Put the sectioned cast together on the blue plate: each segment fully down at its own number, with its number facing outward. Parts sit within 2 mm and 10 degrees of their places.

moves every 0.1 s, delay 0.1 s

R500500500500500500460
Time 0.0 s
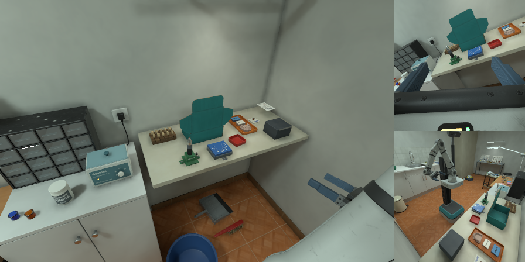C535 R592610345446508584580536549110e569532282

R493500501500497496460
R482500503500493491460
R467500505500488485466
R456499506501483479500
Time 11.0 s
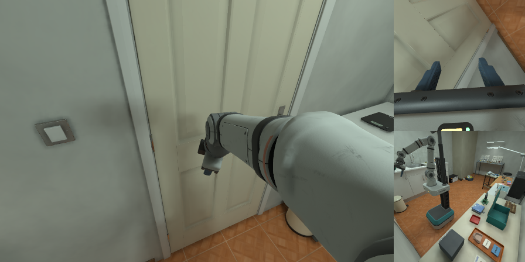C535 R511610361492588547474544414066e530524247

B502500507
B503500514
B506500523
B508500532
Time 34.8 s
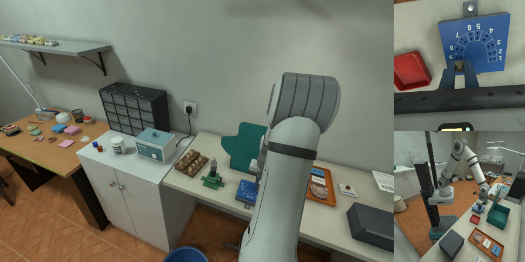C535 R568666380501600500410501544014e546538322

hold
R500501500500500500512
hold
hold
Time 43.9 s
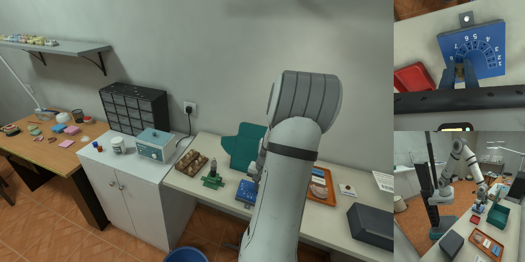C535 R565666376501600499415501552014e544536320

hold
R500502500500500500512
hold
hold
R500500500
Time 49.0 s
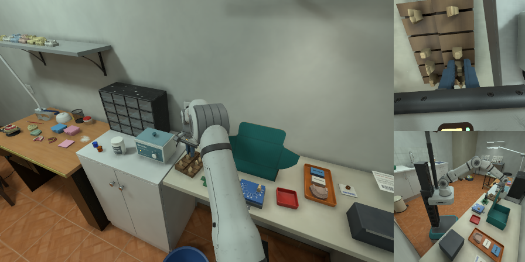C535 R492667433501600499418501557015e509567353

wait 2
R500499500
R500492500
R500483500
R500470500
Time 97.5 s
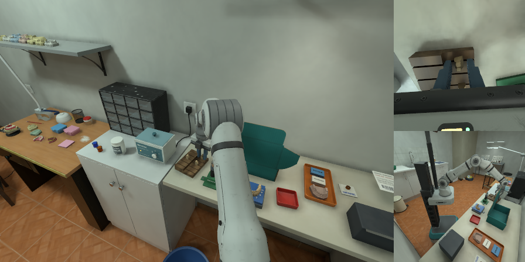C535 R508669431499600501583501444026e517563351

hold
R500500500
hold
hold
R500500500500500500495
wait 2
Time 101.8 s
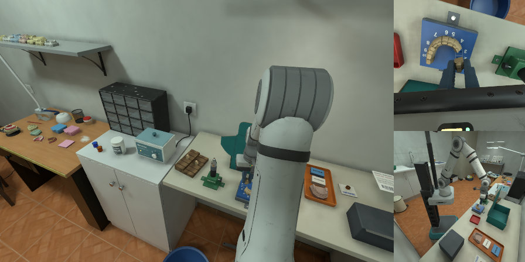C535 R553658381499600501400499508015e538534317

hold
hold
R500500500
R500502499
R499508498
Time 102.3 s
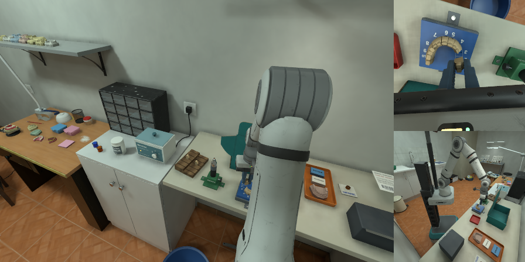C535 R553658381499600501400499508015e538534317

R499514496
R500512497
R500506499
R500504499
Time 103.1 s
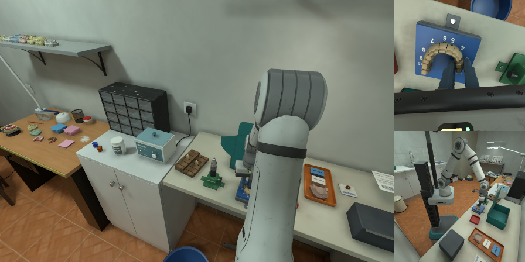C535 R553664380499600501400499508015e539536320

R500502499
R500505499
R500506500
R500504500
R500502500
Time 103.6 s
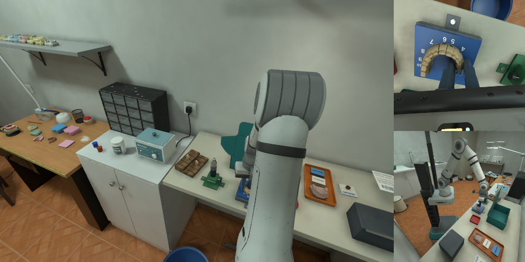C535 R553666380499600501400499508015e539536321

hold
hold
R500502500500500500512
hold
hold
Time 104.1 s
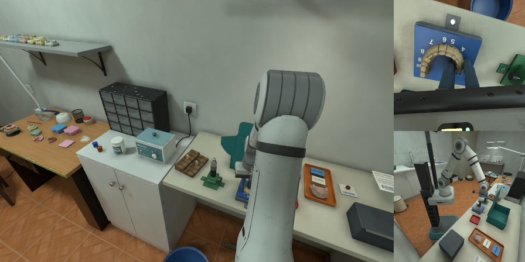C535 R553666380499600501400499508018e539537322

hold
R500493500
R500481500
R494471497500497500500
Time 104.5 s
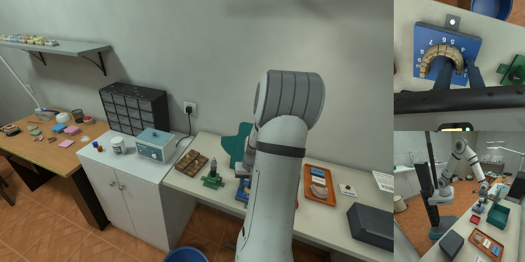C535 R553666380499600501400499508027e539536321

R482466492500492500500
R470470488500484500500
R461479487500473500500
R456488489500466500500
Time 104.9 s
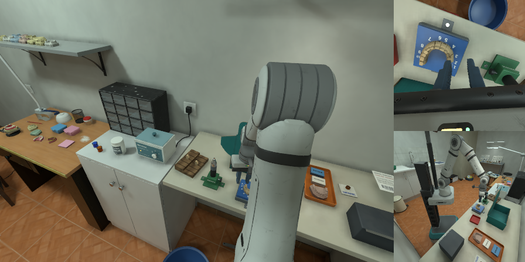C535 R545653377499600501400499495027e534530311

R454492491499463499500
R453493495499463499500
R453494499500464500500
R454496505500464501500
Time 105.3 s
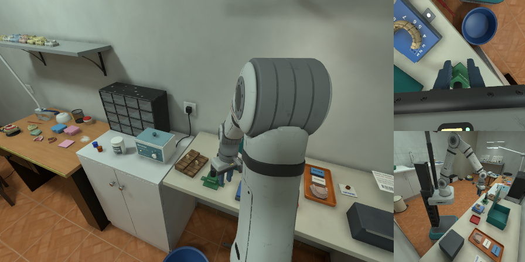C535 R526648373501600500416500445027e526527305

R455497511500463501500
R456498518500463500500
R459499524500464500500
R464500530500464500500
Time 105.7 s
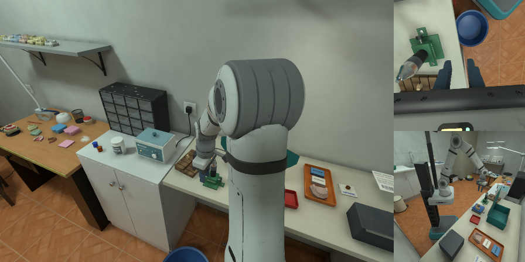C535 R506647378501600500458500409027e519529308

R470501536500464501500
R476503540500464501500
R481504543501463500500
R486505545501463500500
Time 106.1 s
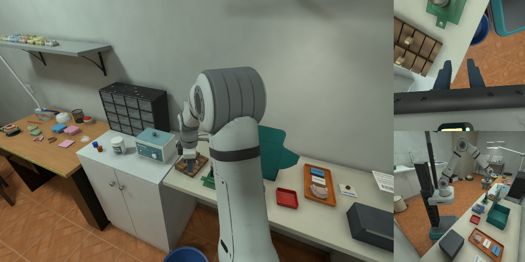C535 R493647393500600500511500401027e513535319

R490505546501464501500
R494507546501465501500
R498508544501466500500
R500510539501472500500
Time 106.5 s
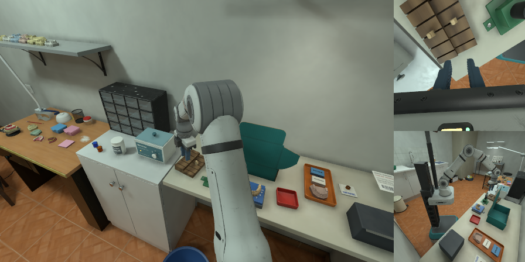C535 R488650412500600501561501421027e509546334

R502514533501481500500
R502517523500490500500
R501517511500496500500
R501513502
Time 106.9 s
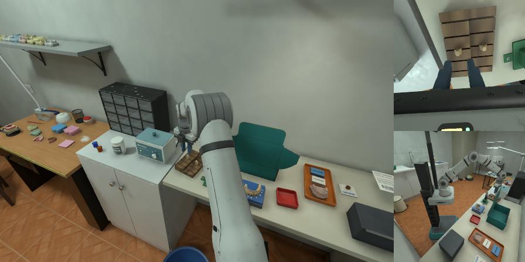C535 R488656427500600501582501443027e508557345

hold
hold
hold
hold
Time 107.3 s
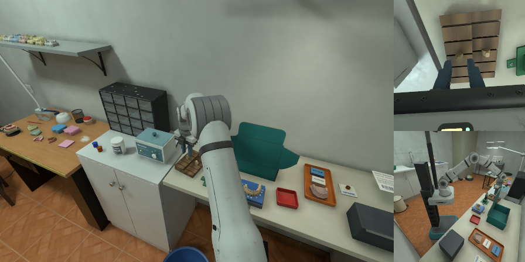C535 R488659427500600501583501444027e508558346

R500509500
R500517500
R500519499
R500514499
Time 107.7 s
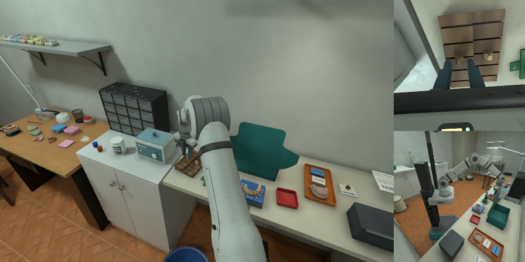C535 R488664427500600501583501444027e508560347

R500508500
R500504500
hold
hold
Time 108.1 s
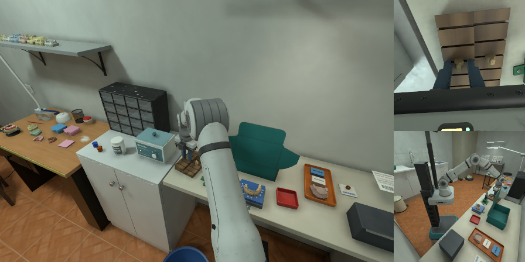C535 R488667427500600501583501444027e508561349

hold
R500500500500500501495
hold
hold
R500499500500500500495
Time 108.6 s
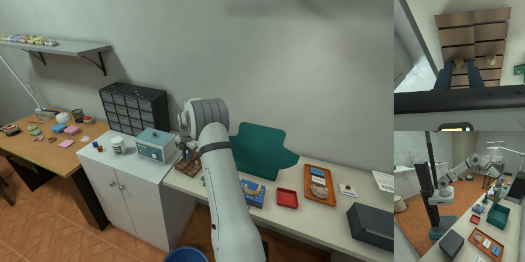C535 R488667427499600501583502444022e508561349

hold
R500500500500500500495
hold
hold
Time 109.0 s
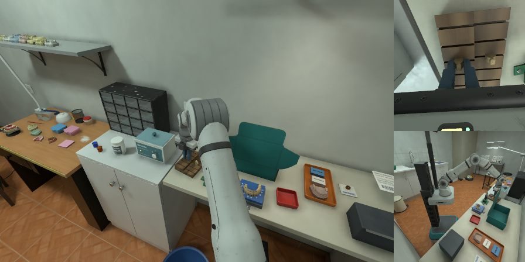C535 R488667427499600501583502444015e508561349

R500496500500500500496
R500488500500500500496
R500476499500500500505
R500463499
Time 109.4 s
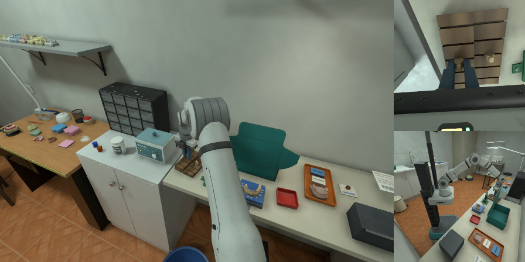C535 R488664427499600501583502444014e508561348

R503455498500508499500
R508450495500521499500
R515452491500531500500
R521458486500536500500
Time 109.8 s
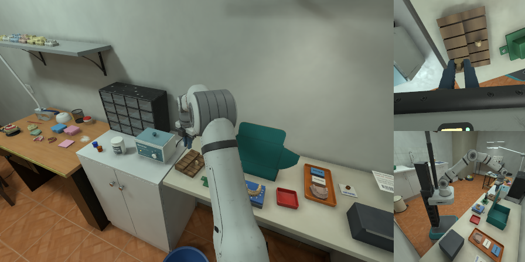C535 R491644426500600502569501428014e510553342

R525467483500538500500
R529473481500538500500
R533478479499538500500
R535482477499538500500
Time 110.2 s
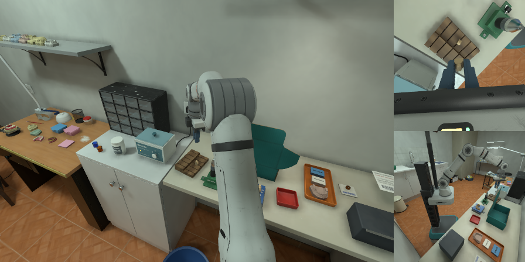C535 R502630418500600502520502402014e516543332

R536486476500538500500
R537490476500538499500
R538494475499538499500
R538498476499538500500
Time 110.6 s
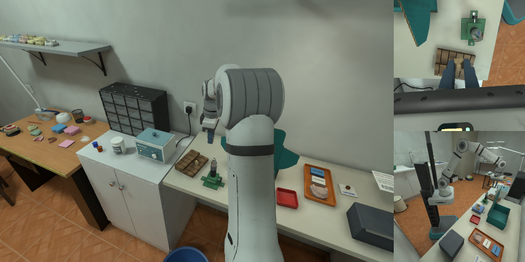C535 R518625408501600501463502407014e522535321

R538501476500539500500
R537505475500539500500
R536509475500538500500
R536513476500538500500
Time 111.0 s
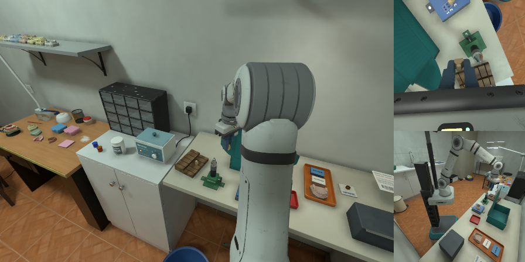C535 R534626397501600501418501443014e528531313

R534518478500538500500
R531524480499538500500
R527531483499537499500
R522538486500535499500
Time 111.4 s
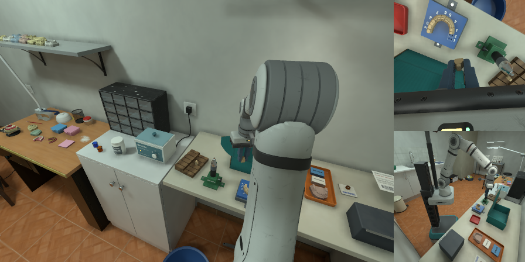C535 R548635388500600499400500496014e533530309

R514541490500526500500
R507541495500514500500
R502536499500505500500
R500526500
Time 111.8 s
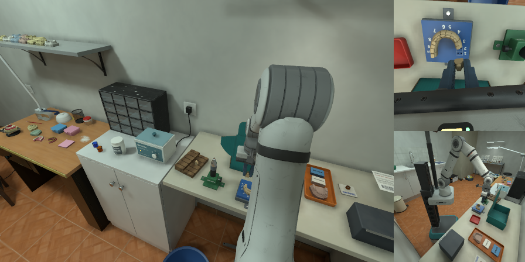C535 R554653384501600499404501528014e537533315

R500516499
R500508500
hold
hold
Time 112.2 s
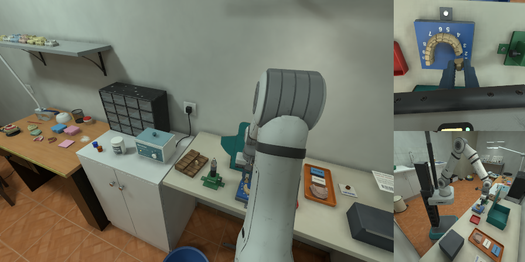C535 R554659384501600499404501528014e538536320

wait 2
R500500500
R500504499
R499510498
R499512498
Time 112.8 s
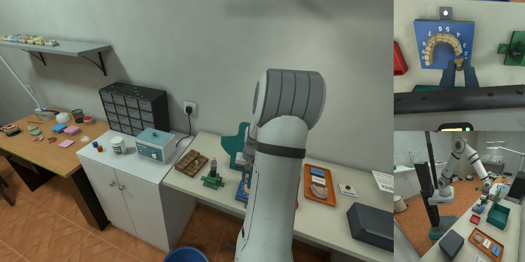C535 R554660384501600499404501528014e538536321

R499508498
R500504499
R500504500
R500504500
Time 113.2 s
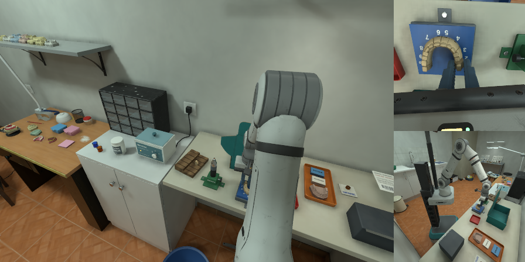C535 R553663384501600499404501528014e539537323

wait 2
R500500500
hold
R500501500
R500504500
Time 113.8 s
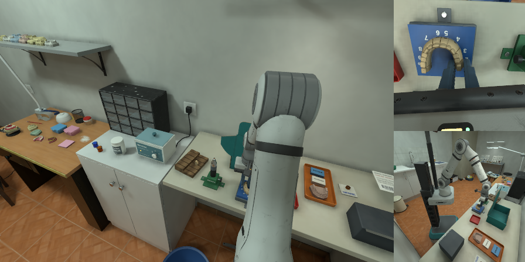C535 R553665384501600499404501528014e539537323

R500505500
R500505500
R500503500
hold
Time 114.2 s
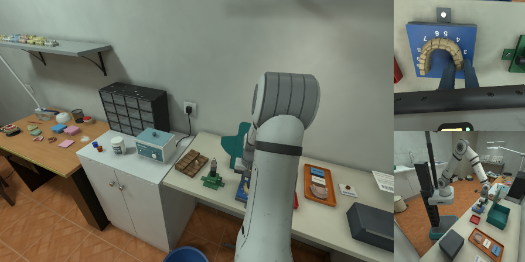C535 R553666384501600499404501528014e539538324

hold
R500502500500500500512
hold
hold
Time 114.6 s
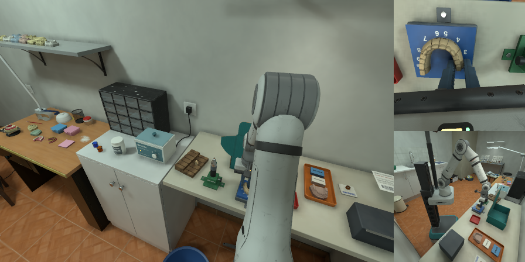C535 R553666384501600499404501528020e539538324

hold
R500494500
R500483500
R495472497500497500500
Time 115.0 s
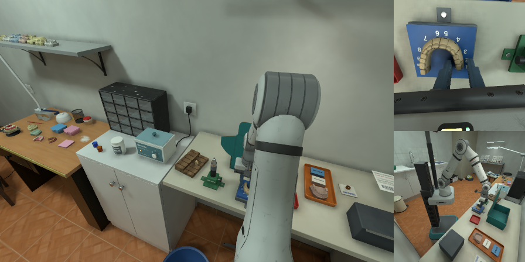C535 R553665384501600499404501528026e539538324

R486467491500492500500
R476472486500484500500
R469481484500473500500
R466490485500467500500
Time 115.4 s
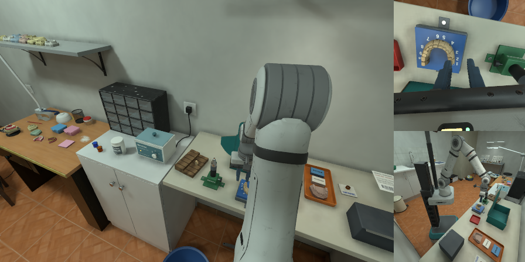C535 R546653380501600500401501511026e535532314

R465493487500465500500
R465494489499464500500
R464495491499464500500
R463496495500465500500
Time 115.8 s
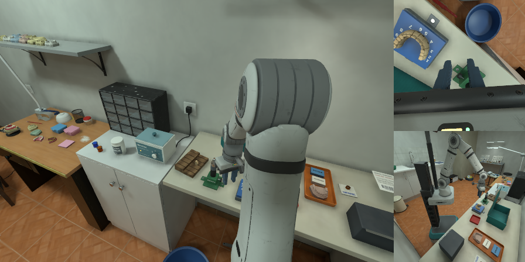C535 R531649374502600500409501458026e528528307

R462497499500465500500
R463497505500465501500
R464498511500464501500
R467499517500464500500
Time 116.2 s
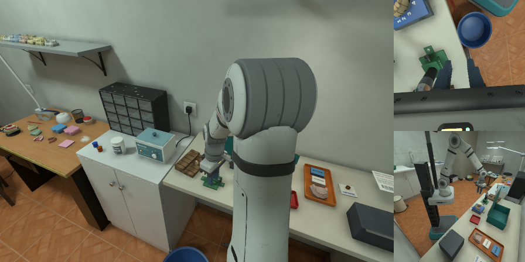C535 R515648375501600501443501418026e523528305

R471501523500465500500
R476502528499465501500
R481503532500465501500
R486503535500464500500
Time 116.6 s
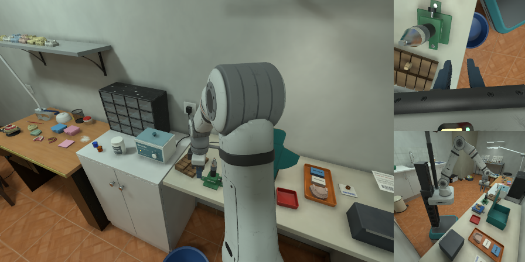C535 R503649385501600501493501400026e518531313

R490504536500464500500
R493505537500464500500
R496505537501465500500
R499506536501466501500
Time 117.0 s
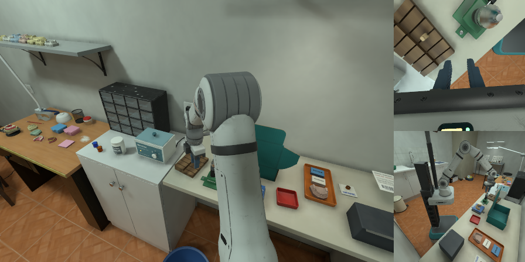C535 R499650401501600501546500411026e515538324

R501507535500467501500
R502510532500473500500
R503515528501481500500
R503517519501489500500
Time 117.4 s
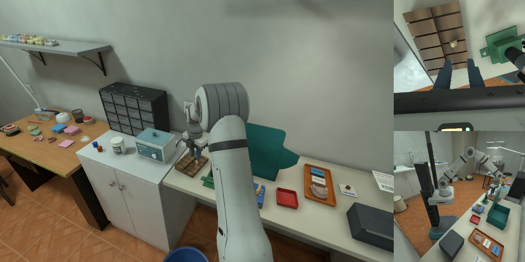C535 R499654416500600501579501439026e514547336

R502516509
R500512502
hold
R500501499
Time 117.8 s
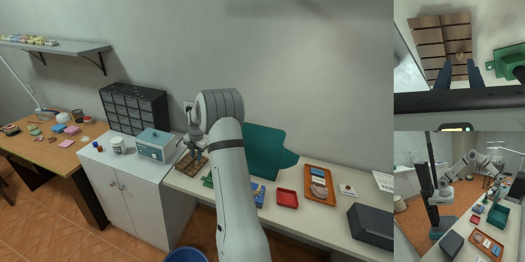C535 R500660419500600501583501444026e514552342

hold
hold
R500510500
R500520500
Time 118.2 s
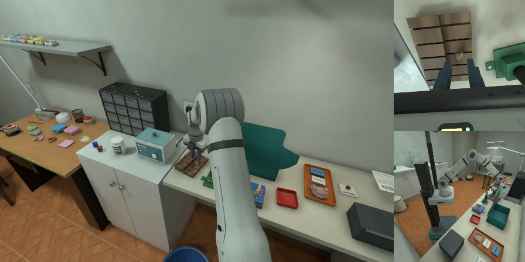C535 R499661419499600502583501444026e514552342

R501523499
R501517499
R500510499
R500504500
